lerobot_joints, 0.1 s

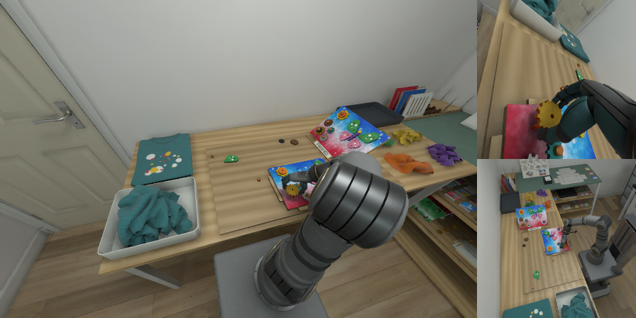R joints 62 1 9 127 41 66 -122, 306 -158 80, 1 1 -100, 68 73 1, 47, tips 12 8 104, 18 67 105, 3 68 105. Torso joints 450. Base. Camera 17 138 623, 67 -17 -72, -25 -97 0
{"j1.pos": 62.2, "j2.pos": 1.3, "j3.pos": 8.8, "j4.pos": 126.7, "j5.pos": 40.7, "j6.pos": 66.2, "j7.pos": -122.4, "grip.pos": 59, "thumb_x.pos": 12.2, "thumb_y.pos": 7.8, "thumb_z.pos": 104.4, "index_x.pos": 18.4, "index_y.pos": 67.1, "index_z.pos": 105.4, "middle_x.pos": 3.2, "middle_y.pos": 68.1, "middle_z.pos": 105.4, "t1.pos": 449.5, "forward.pos": 0.0, "left.pos": 0.0, "turn_left.pos": 0.0}

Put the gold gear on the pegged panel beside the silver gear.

{"j1.pos": 63.5, "j2.pos": 3.0, "j3.pos": 7.4, "j4.pos": 126.2, "j5.pos": 39.4, "j6.pos": 66.6, "j7.pos": -124.7, "grip.pos": 40, "thumb_x.pos": 13.5, "thumb_y.pos": 27.9, "thumb_z.pos": 102.2, "index_x.pos": 17.7, "index_y.pos": 54.2, "index_z.pos": 103.3, "middle_x.pos": 3.6, "middle_y.pos": 61.1, "middle_z.pos": 103.9, "t1.pos": 449.6, "forward.pos": 0.2, "left.pos": 0.1, "turn_left.pos": 0.0}
